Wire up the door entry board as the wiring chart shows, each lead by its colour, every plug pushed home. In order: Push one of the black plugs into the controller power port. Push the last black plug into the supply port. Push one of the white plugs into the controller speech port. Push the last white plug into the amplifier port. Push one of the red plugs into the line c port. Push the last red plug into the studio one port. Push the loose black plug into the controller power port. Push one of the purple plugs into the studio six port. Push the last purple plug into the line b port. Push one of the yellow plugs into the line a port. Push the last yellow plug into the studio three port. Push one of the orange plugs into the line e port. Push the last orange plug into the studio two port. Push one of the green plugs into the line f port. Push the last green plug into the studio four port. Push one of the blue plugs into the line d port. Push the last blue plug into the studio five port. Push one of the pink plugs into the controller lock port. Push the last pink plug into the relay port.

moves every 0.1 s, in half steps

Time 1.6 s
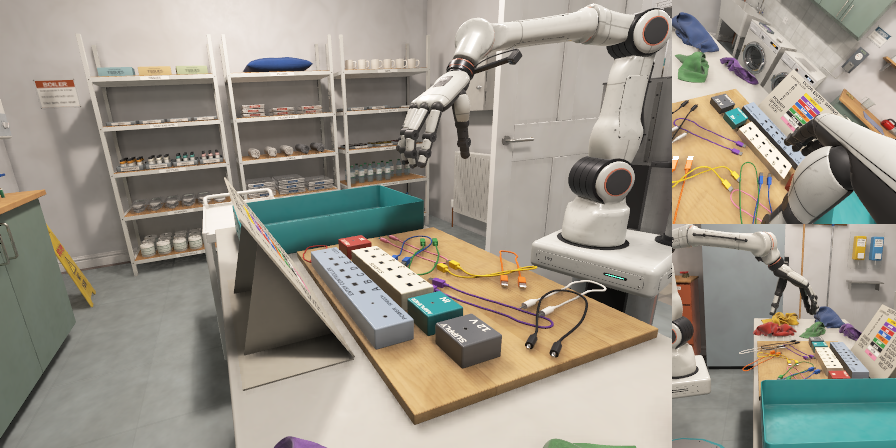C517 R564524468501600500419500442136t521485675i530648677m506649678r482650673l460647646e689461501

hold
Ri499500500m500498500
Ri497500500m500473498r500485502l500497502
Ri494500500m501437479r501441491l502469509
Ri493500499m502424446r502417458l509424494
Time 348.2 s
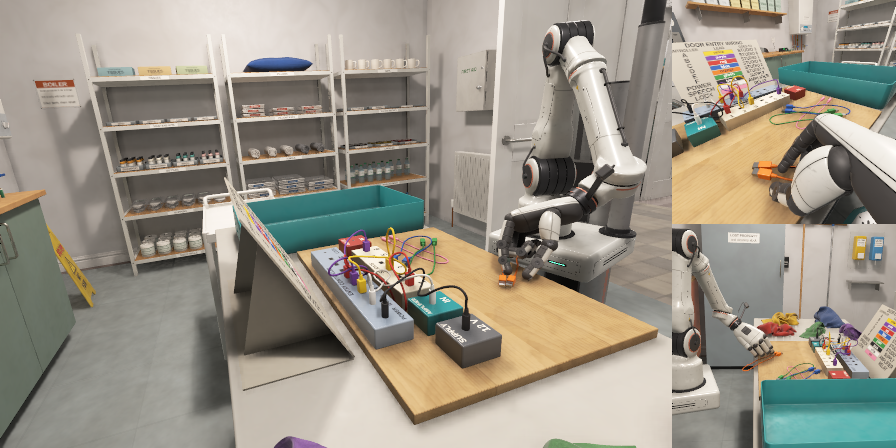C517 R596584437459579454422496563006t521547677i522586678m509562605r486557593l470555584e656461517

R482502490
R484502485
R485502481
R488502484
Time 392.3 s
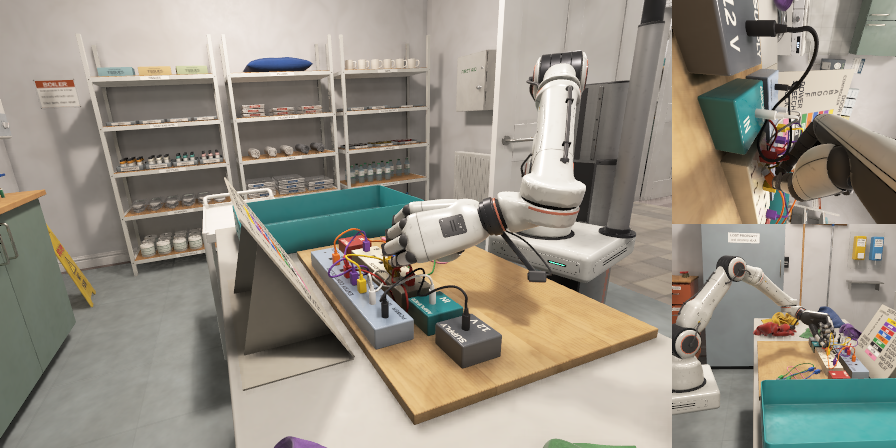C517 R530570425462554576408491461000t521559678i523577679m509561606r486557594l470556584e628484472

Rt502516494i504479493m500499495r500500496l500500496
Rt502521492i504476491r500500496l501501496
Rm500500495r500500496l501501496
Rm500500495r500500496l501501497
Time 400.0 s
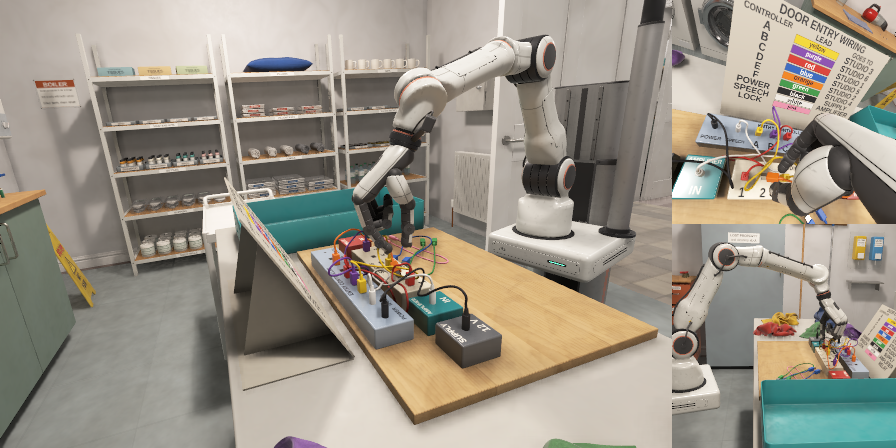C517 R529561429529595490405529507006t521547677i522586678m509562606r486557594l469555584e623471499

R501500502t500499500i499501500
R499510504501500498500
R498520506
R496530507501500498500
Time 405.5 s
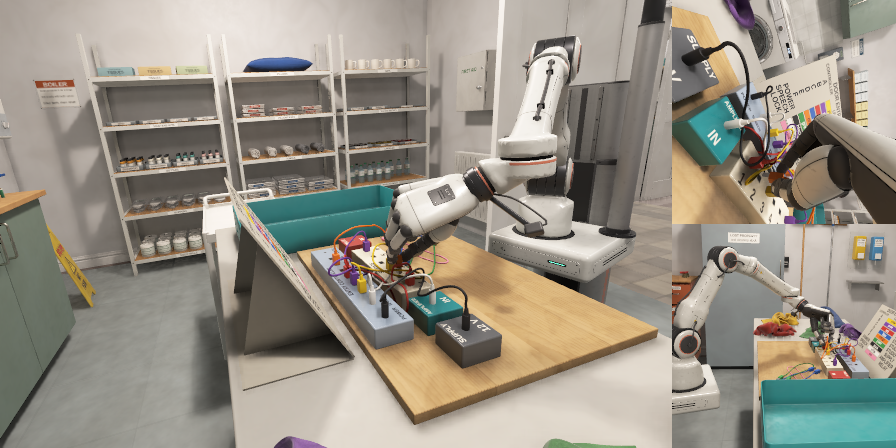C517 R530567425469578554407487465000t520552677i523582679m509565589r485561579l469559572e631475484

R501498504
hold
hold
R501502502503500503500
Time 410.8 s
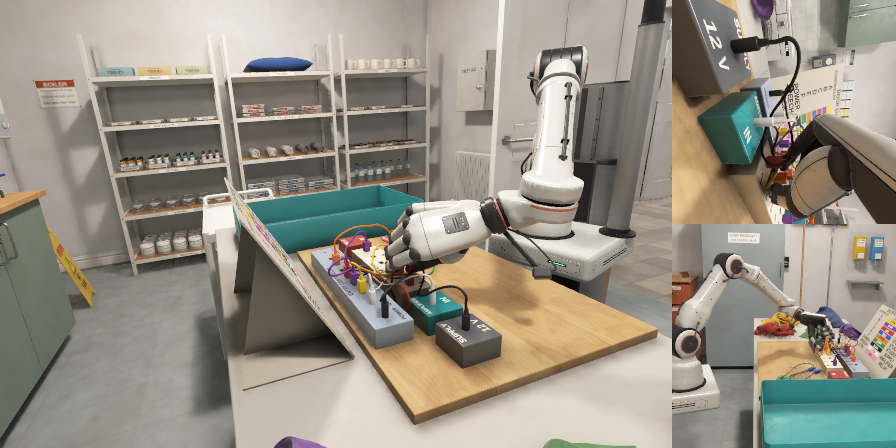C517 R531573423461565565409482464011t522544677i521591678m509562605r486557594l470555584e629481475

R499496504502500494500i500498499
R497492503503500490500
R495490503504500489500i500498500
R495490503504500489500i500499500
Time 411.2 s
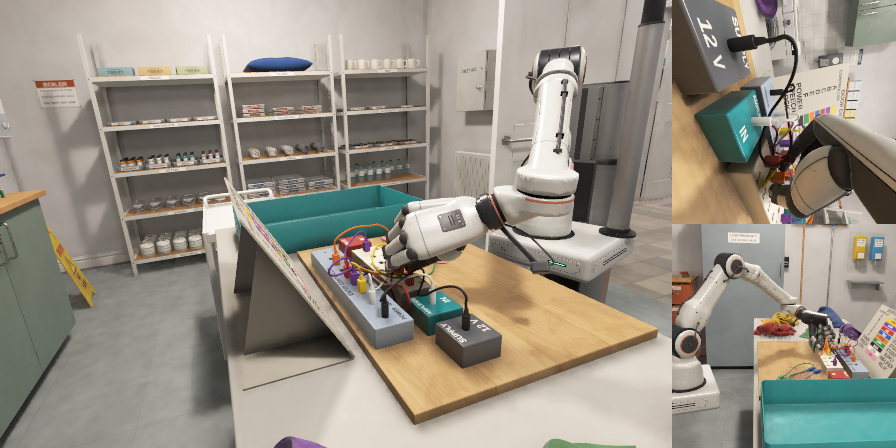C517 R531572424464565567408487463010t522544677i522589678m509562606r486557594l470555584e628481475

R497494503500502492500
R499496502
R501498502500500500500
hold
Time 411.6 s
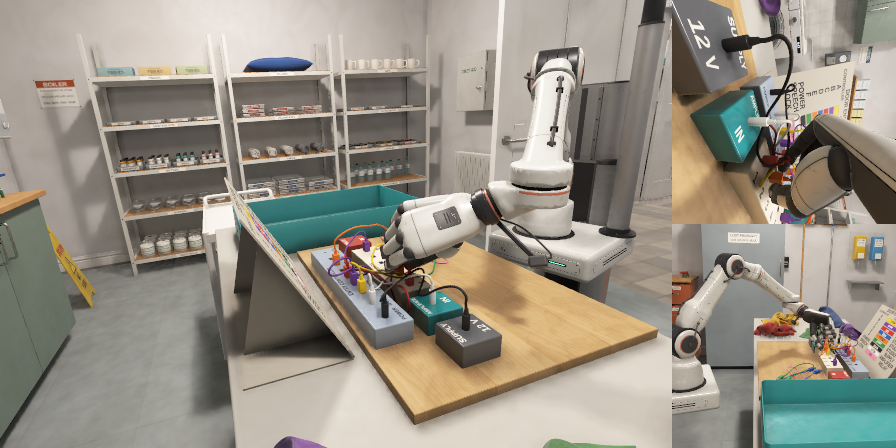C517 R530571423468566568407492464009t522544677i522588678m509562606r486557594l470555584e628482475

Rt499505500i500497501
Rt500505500
Rt500505500i501495500
Rt500505500i501493500
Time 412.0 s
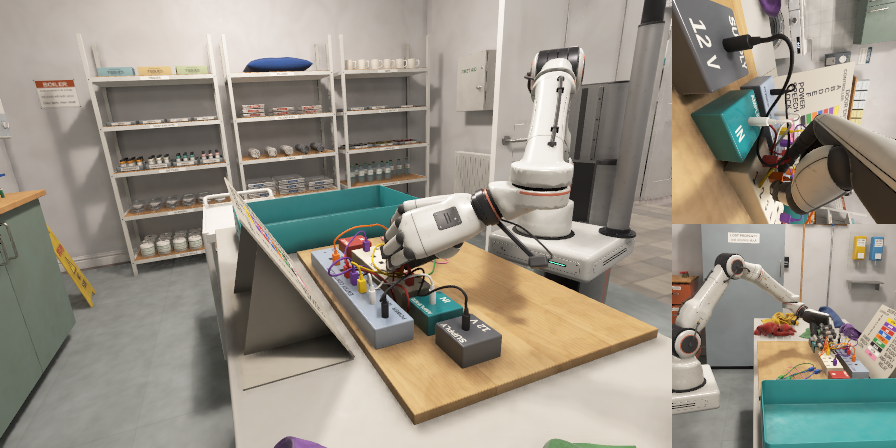C517 R531571424468566568407492464003t521549677i522585679m509562606r486557594l470555584e628482475

Rt500505500i501493500
Rt500507498i501492498m500500499
Rt502523492i504476491m500500496r500500497l500501497
Rt504537485i507463483m500499495r500500496l501500496
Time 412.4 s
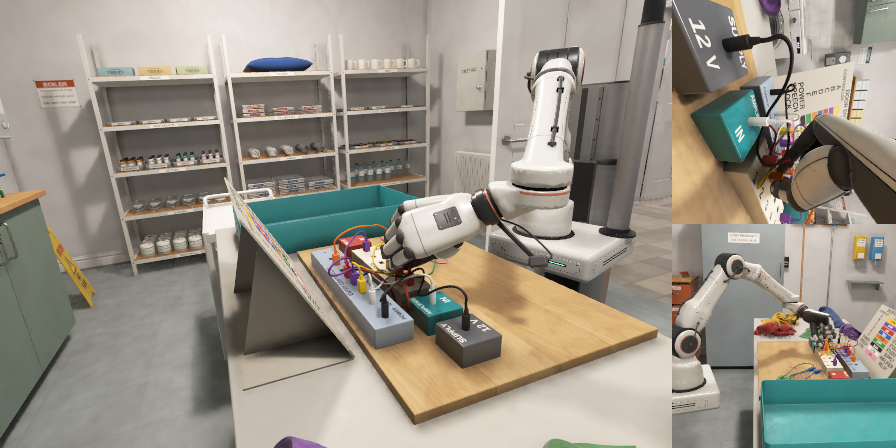C517 R530571424468566568407492464000t521551677i522582679m509562605r486557594l470555584e628482475

Rt505541483i508460481m500500495r500500496l501501496
Ri508460481m500500495r500500496l501501496
Rm500500496r500500496
Rm500500496r500501496l500501497
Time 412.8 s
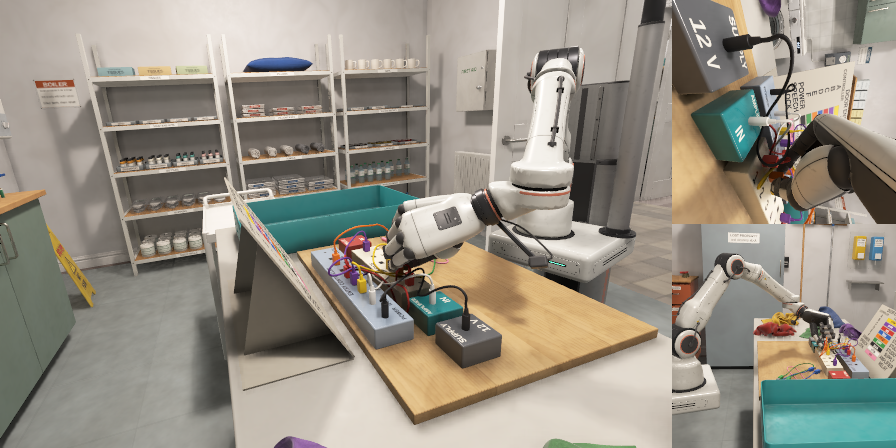C517 R531571424468566568407492464000t521553677i522582679m509562598r486557587l470557578e628482475

Rm500500496r500501496l500501497
R501500502m500500496r500501496l500501497
R501504504499500504500m500500496r500501496l500501497
R503508505498500506500m500500496l500501497
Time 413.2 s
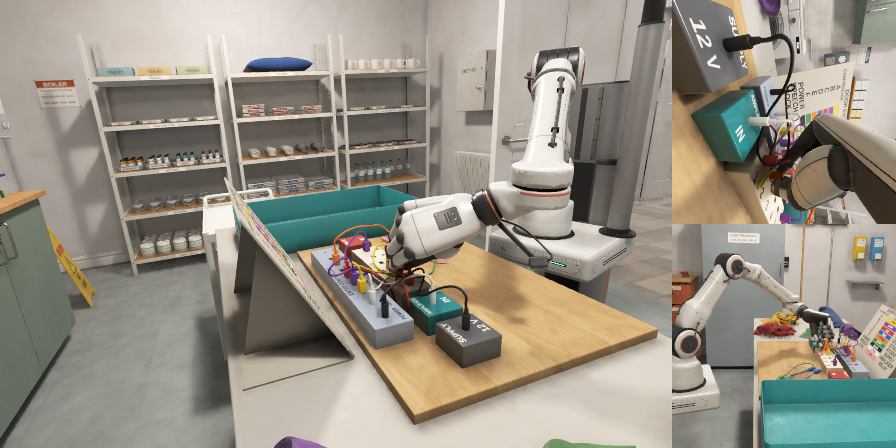C517 R531572424467566567407491464000t520553677i522582679m509563593r486558582l469558574e628482475

R502512507496500505500m500501497r499502498l500501498
hold
R502512507500500500500
Rm500501499r500502499
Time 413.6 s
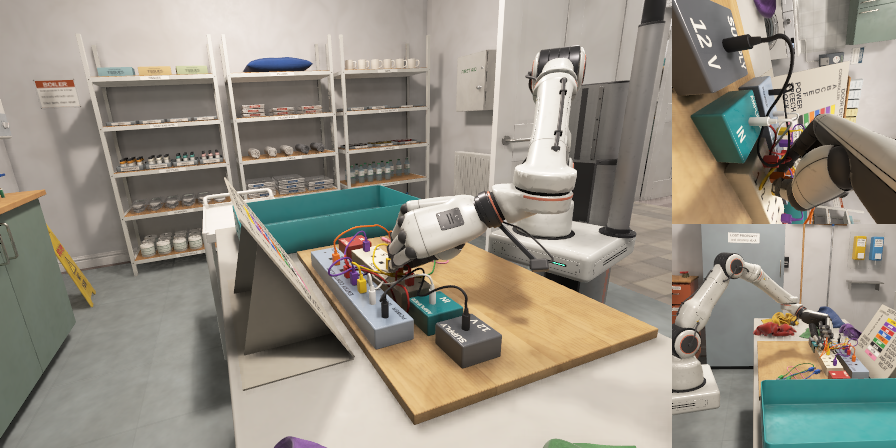C517 R531572424465566566408487464000t519553677i522582679m510564590r486560580l469559572e628481475

hold
hold
R502514507500500500500
R501516509499500502500
R501518509499500502500
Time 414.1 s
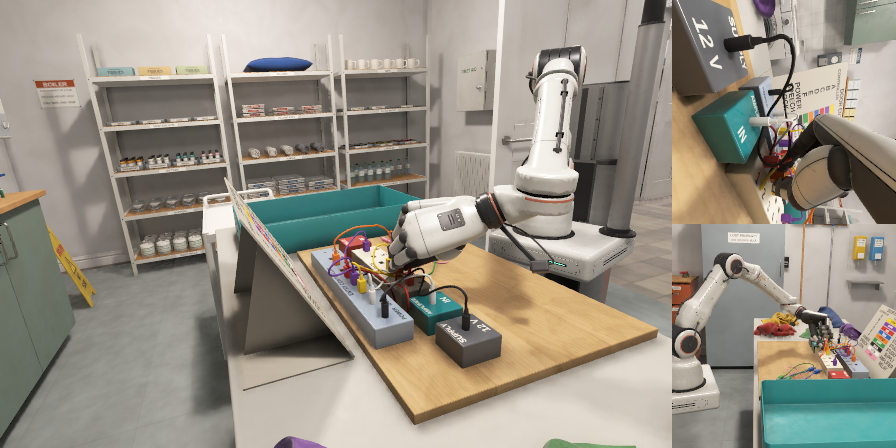C517 R531572424464566566408486464000t519553677i522582679m510565589r486561580l469559572e628481475

R503522509499500502500
R503524509
R501524509
hold
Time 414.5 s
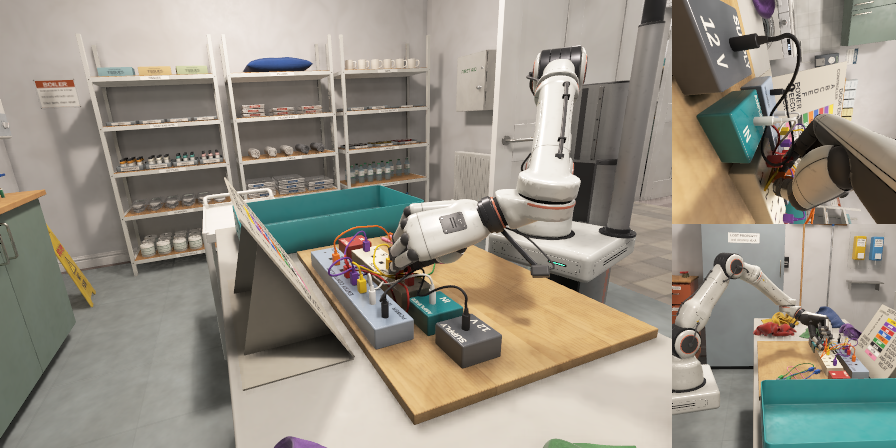C517 R531573424463566566408484464000t518554676i522582679m510565589r486561580l469559572e629481475

R501518509
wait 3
R500512508
R500506508
R498502506
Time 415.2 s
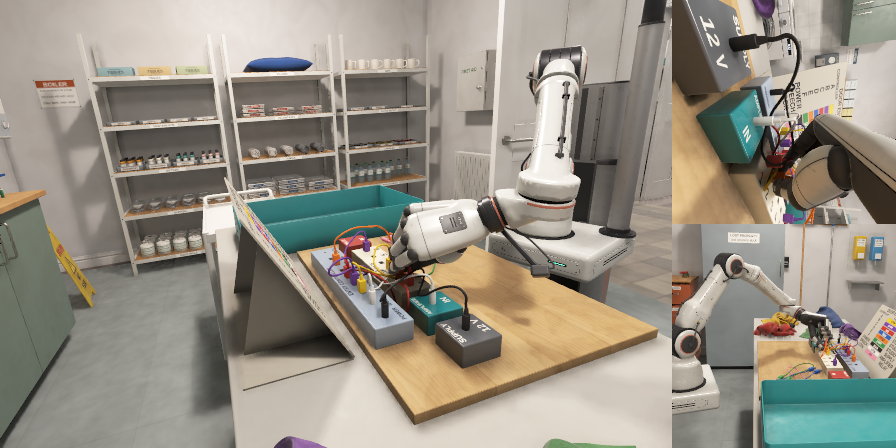C517 R531573424463566566408484464000t518554676i522582679m510565589r486561580l469559572e629481475

R498498506
hold
R501498504
hold
hold
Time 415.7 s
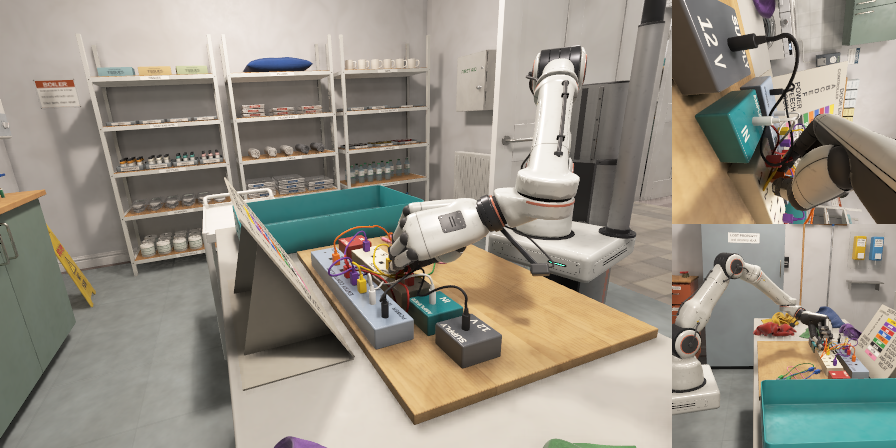C517 R531573424463566566408485464000t519553677i522582679m510565589r486561580l469559572e629481475

Rt506535485i507463483m500499501r500500501l500500501
Rt504519492i504478491m499498506r500498506l501497503
Rt503500499i501497498m499498511r500495508l502496507
Rt502494500i499504499m499499512r500498506l501497510
Rt502494500i499504499
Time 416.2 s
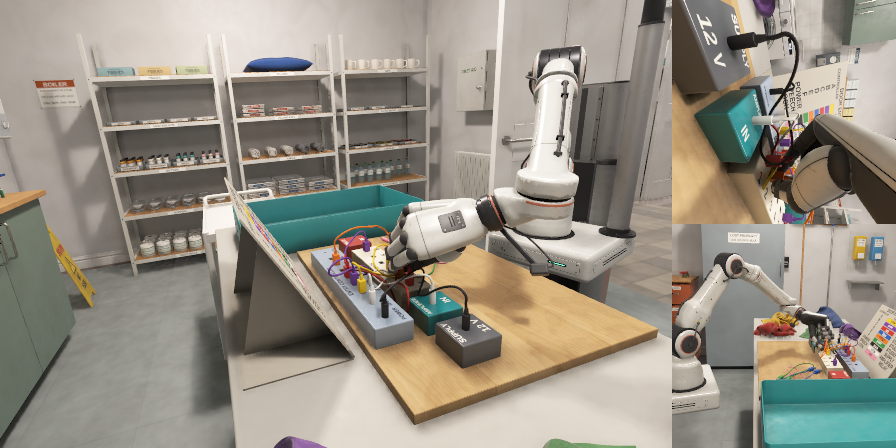C517 R531573424463566566408485464001t521551676i523584678m509562600r486557587l470555580e629481475

Rt501494500i499503499m500499505r500500503l500501504
R499498502t500498500i499502500m500500503l501500502
Rr500500503
R502494499r500500503
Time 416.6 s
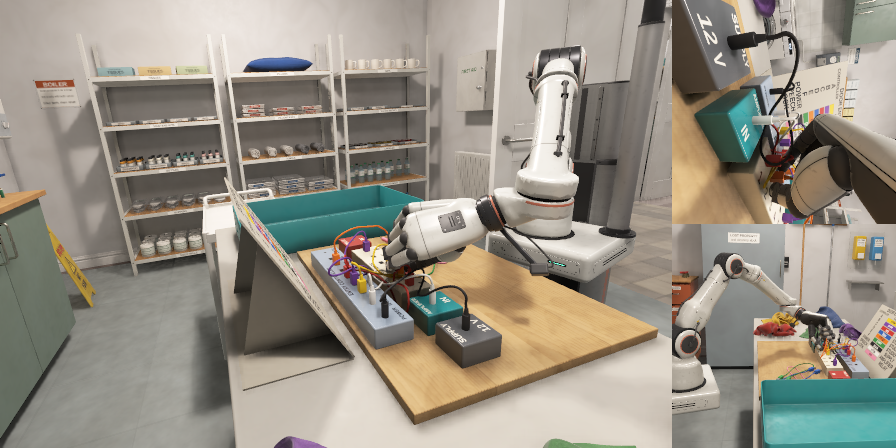C517 R531573424463566566408485464007t521546676i522587678m509562606r486557591l470555584e629481475

R507484490t500501500r500500503
R513472479
R518464470
R518462468i500499500
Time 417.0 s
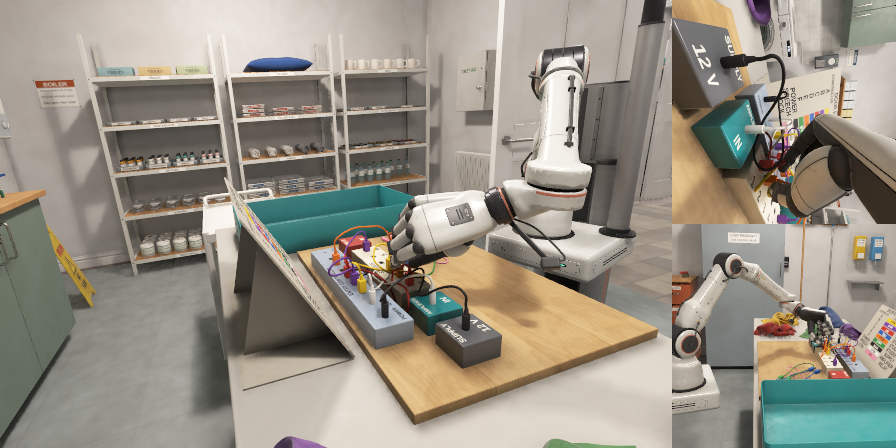C517 R533569420463566566408485464007t521547676i522587678m509562606r486557593l470555585e630481474

R520462469
R518466474
R512474481i500499500
R507484492
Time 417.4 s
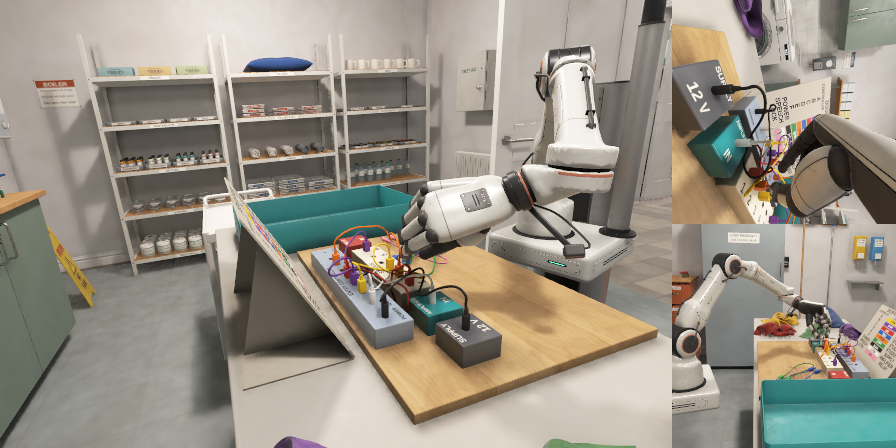C517 R537561414463566566408485464006t521547676i522587678m509562606r486557593l470555585e632482473

R502492499
hold
hold
R496496507500494500500
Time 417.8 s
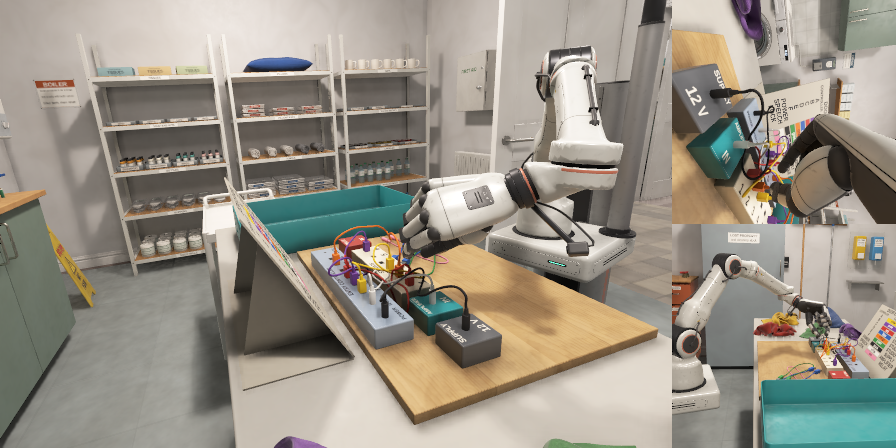C517 R537560412463566566408485464006t521547676i522586678m509562606r486557593l470555585e632482473

R492492512500486500500
R490490518498478499500
R491490522496472499500
R492492527495468496500
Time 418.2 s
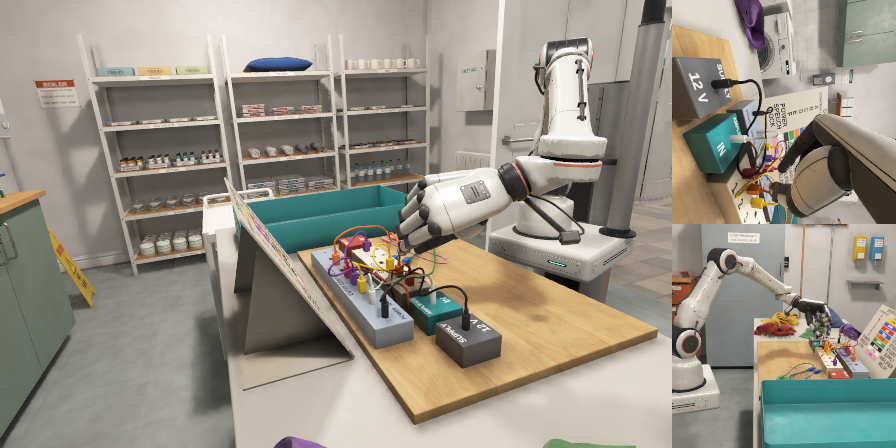C517 R535559415454566559415485450006t521547676i522586678m509562606r486557593l470555585e634476481

R493494531495464496500
R496494534493462496500
R498496535494460494500
R498496535494460494500
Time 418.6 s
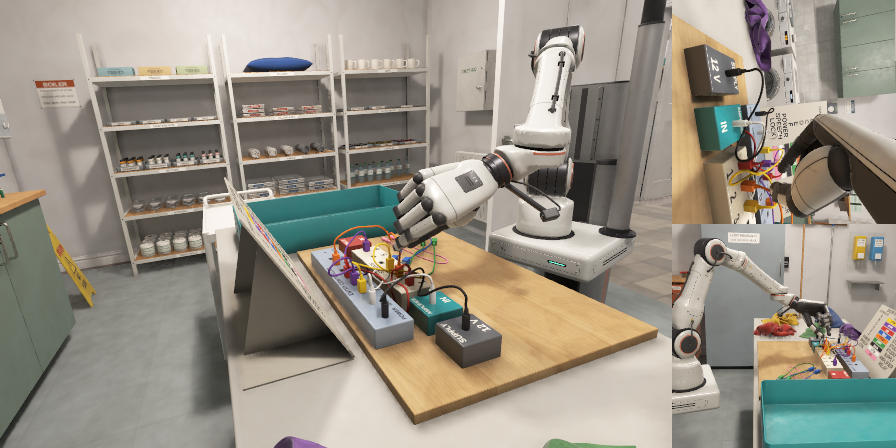C517 R532558421441569542432486428006t521547676i522586678m509562606r486557593l470555585e639467497

R500496535494460494500
R501498536494462492500
R503498537497462491500
R505498537499462491500
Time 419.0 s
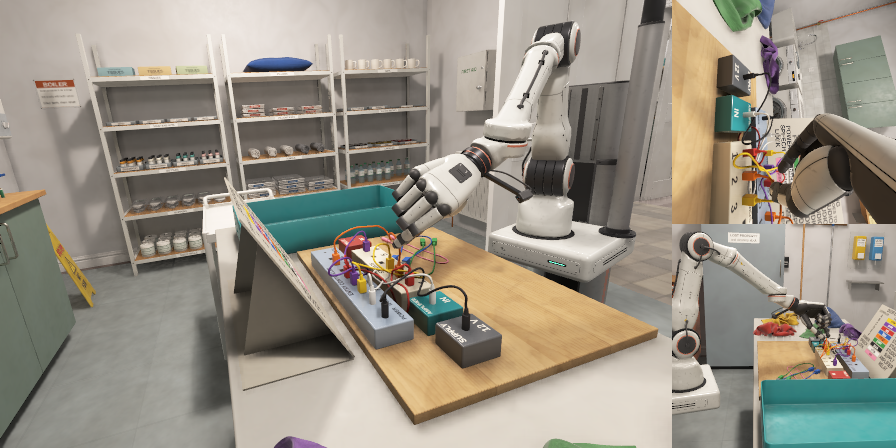C517 R532558426435573522455486412006t521547676i522586678m509562606r486557593l470555585e645462512

R507498538499464489500
R507500538502464488500
R508500536504464489500
R510502541507466485500
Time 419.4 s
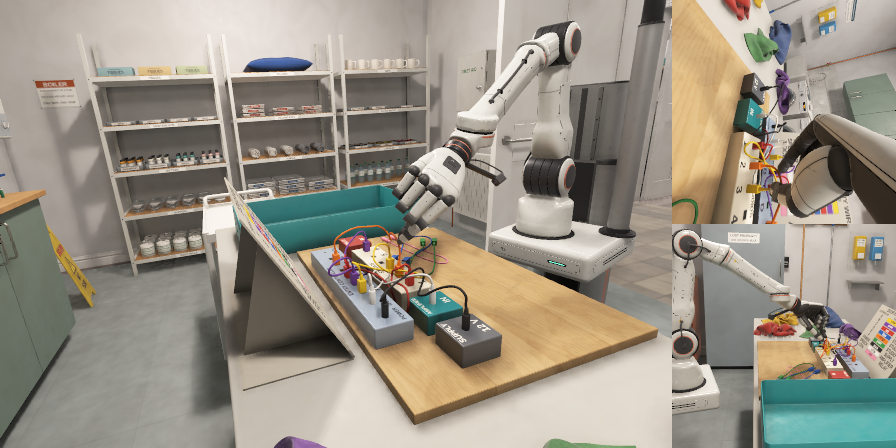C517 R534558433437577504481490402006t521547676i522586678m509562606r486557593l470555585e650461519

R512504543510466482500
R511504545515468479500
R511504545517468478500
R513502548518468476500
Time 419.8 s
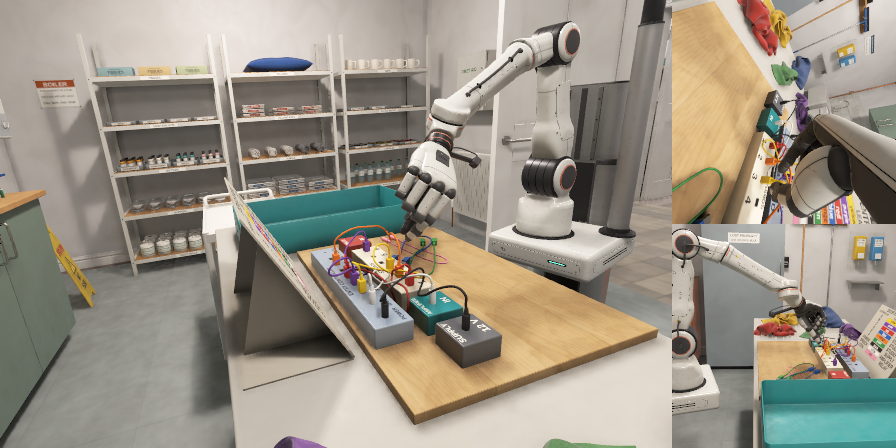C517 R538559441447585497507500400006t521547676i522586678m509562606r486557593l470555585e649461521

R512502550520468477500
R512500550522468475500
R513502548523468474500
R510502549525470472500
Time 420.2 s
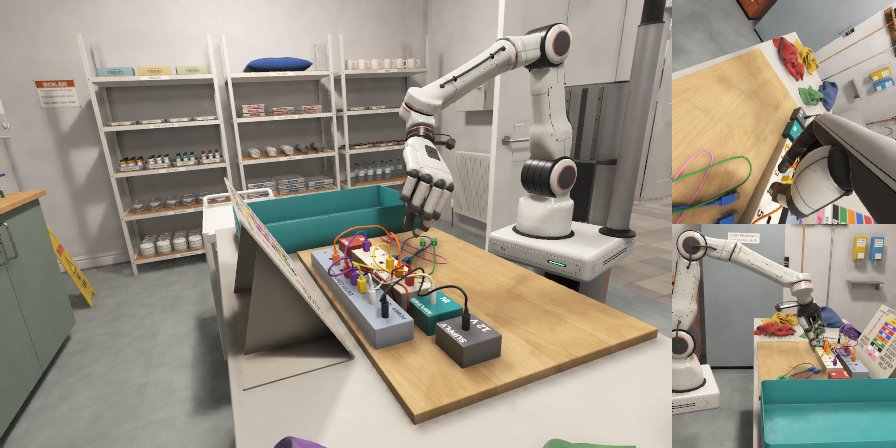C517 R542560452463593498533511406006t521547676i522586678m509562606r486557593l470555585e641462518

R510504549525470472500
R510504549528468471500
R511504547528468471500
R511506547528468471500
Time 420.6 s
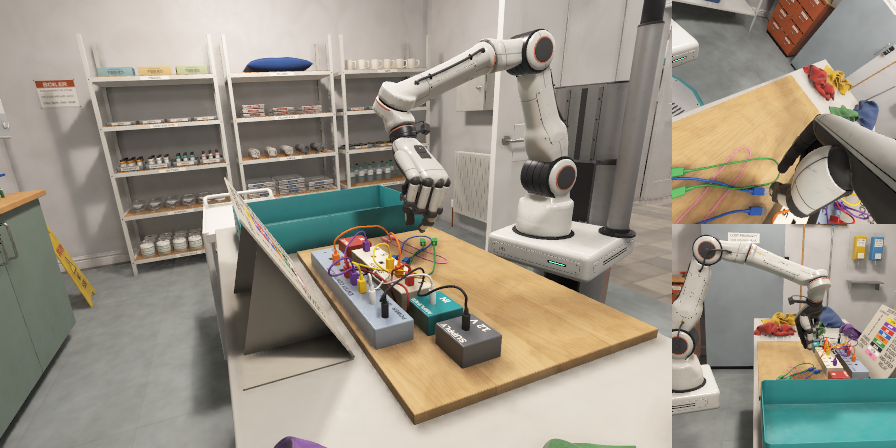C517 R546561463482598510558519420006t521547676i522586678m509562606r486557593l470555585e628466514

R508506549528468469500
R507508546528468469500
R507510544530466470500
R508510542530468471500
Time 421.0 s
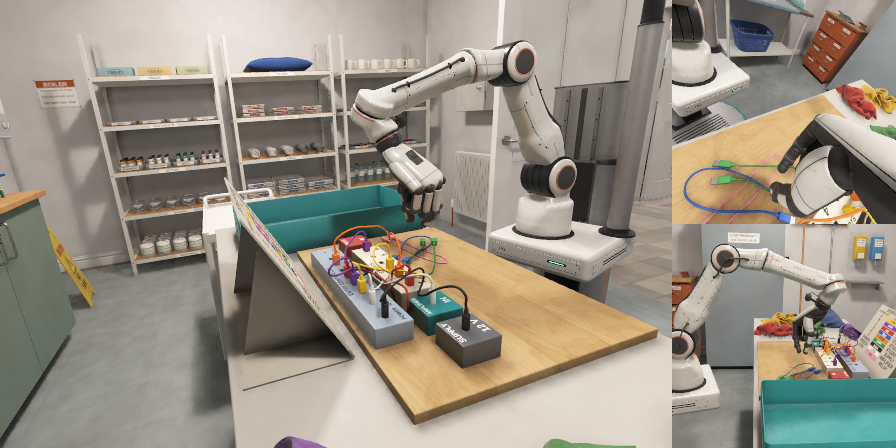C517 R549562474498596527579517442006t521547676i522586678m509562606r486557593l470555585e614473508

R509510540530468471500
R507514540528468471500
R501518536527468473500
R499526531526472477500
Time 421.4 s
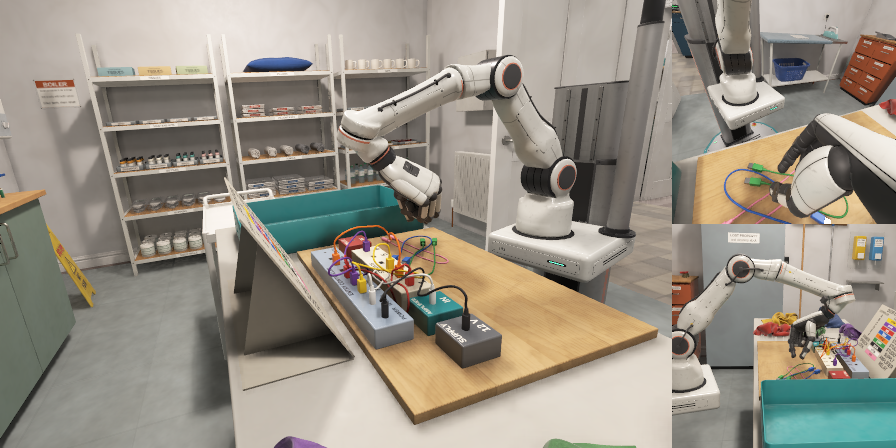C517 R551565484508588546594508466006t521547676i522586678m509562606r486557593l470555585e604482501

R496534526521476479500
R496538520516484482500
R498540514513492485500
R499534510509496490500
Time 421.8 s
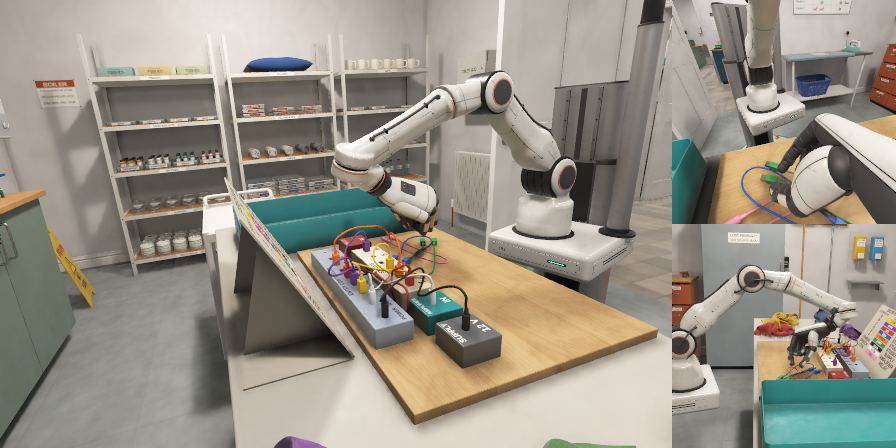C517 R550572489514580558598498479006t521547676i522586678m509562606r486557593l470555585e596491496

R502524507504498495500
R503510503501500498500
hold
hold
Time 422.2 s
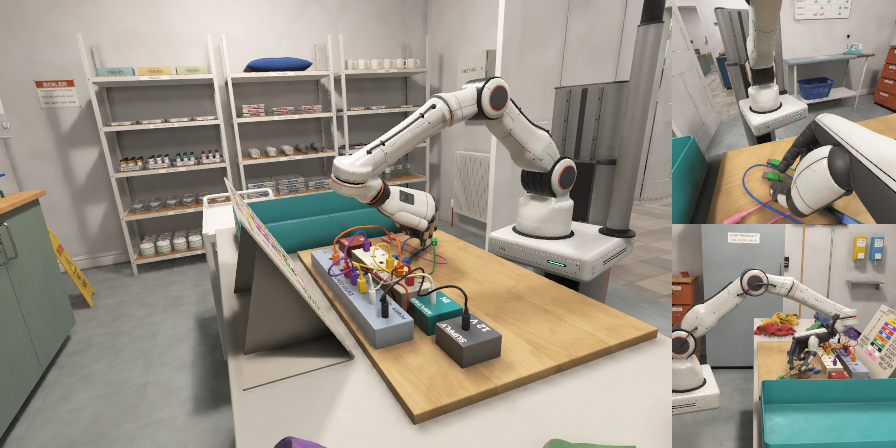C517 R551575490516579560598496480006t521547676i522586678m509562606r486557593l470555585e595493495

hold
hold
R502500501
R502500499
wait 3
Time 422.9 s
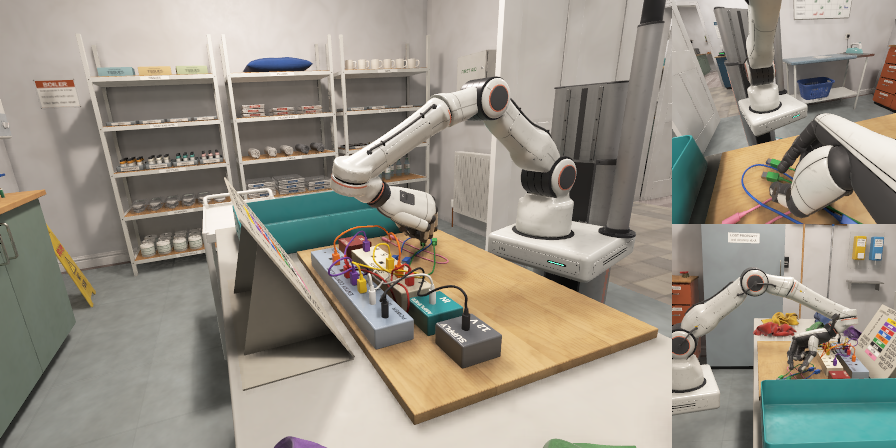C517 R551575489515579560598496480006t521547676i522586678m509562606r486557593l470555585e595493495

R508506509500502500500
R517514514500504500500
R522518517500504500500
R522520517499504502500
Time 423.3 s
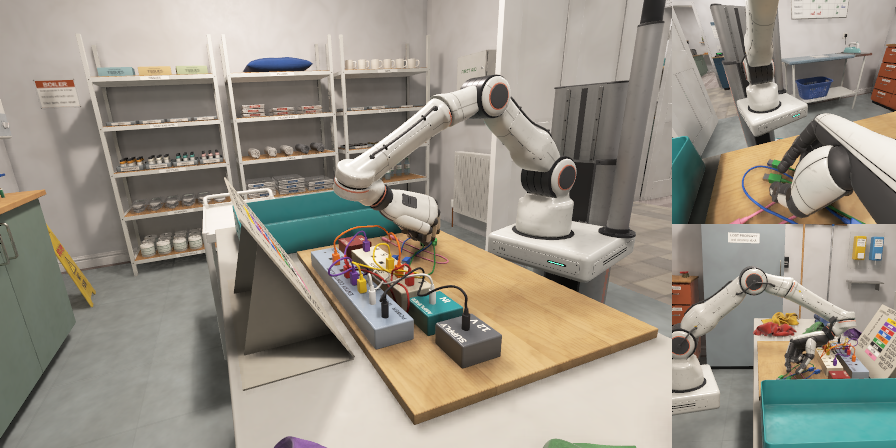C517 R554578492517579560597496478006t521547676i522586678m509562606r486557593l470555585e595491497

R515520513
R508518507498502499500
R504514501
R504512501
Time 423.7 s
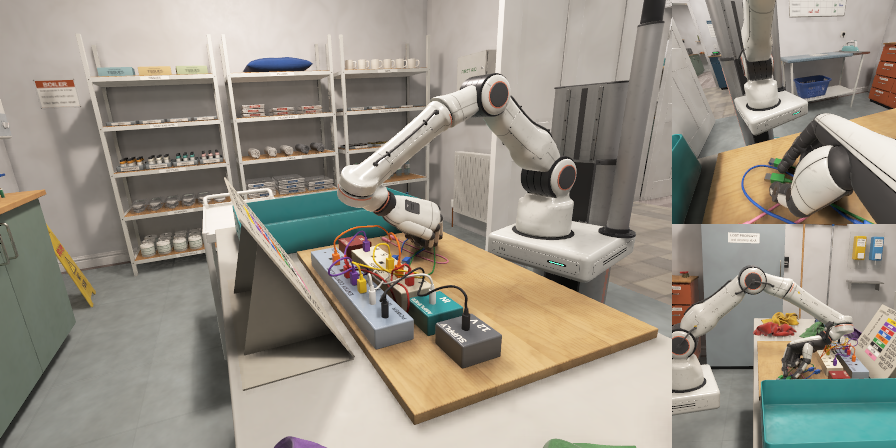C517 R556583493518579559597496476006t521547676i522586678m509562606r486557593l470555585e596491497

R506508500
R506506500
hold
hold
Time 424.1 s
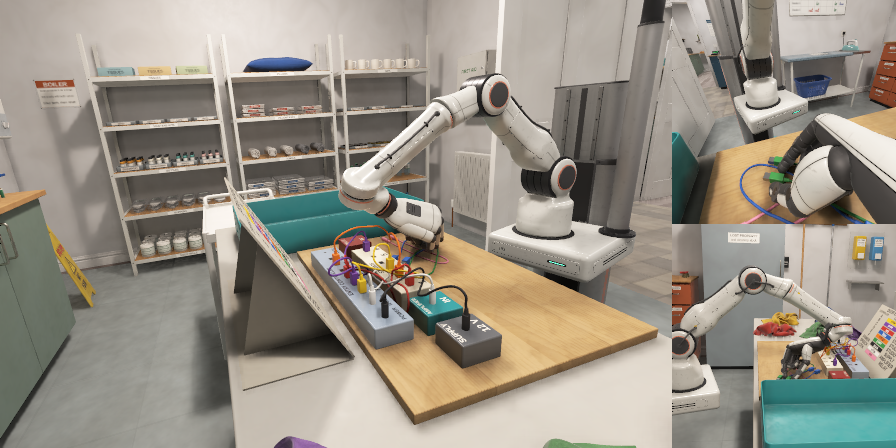C517 R556584493517579559597497476006t522546676i522586678m509562606r486557593l470555585e596491497

hold
Rt499502500i500498500
Rt499504500i501495500
hold
Rt499505500i501495500
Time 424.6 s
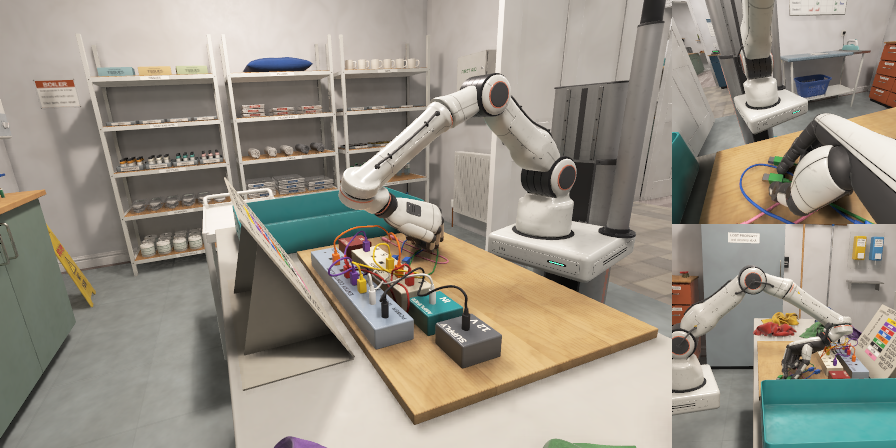C517 R556584493517579559597497476004t522547677i523583678m509562606r486557593l470555585e596491497

Rt499506500i500495500
Rt499507499i499500500
Rt499508497i500494497m500500499r500500499l500501499
Rt500515495i503486495m500499495r500500496l500501497
